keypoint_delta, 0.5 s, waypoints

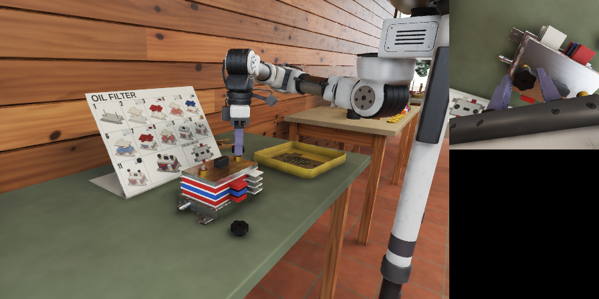R 40 218 741, 0 100 0, 0 0 -100, 43. Base. Camera 346, 0 29 96, 100 -2 0

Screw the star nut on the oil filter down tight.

R500501500473499473527499526 B500500500
